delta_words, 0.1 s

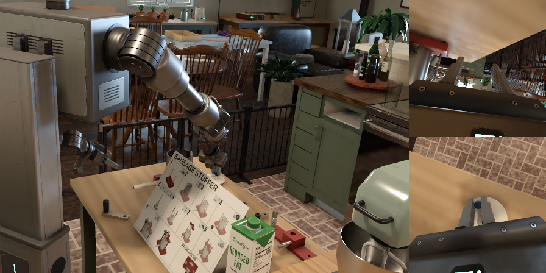R 106 815 1717, 23 86 46, 90 0 -44, 14. L -328 767 1632, 58 61 54, -68 1 73, 56. Base. Camera 852, 2 36 93, 100 -7 0

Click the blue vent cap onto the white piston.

R up 1 open 28 L right 0 B500500500
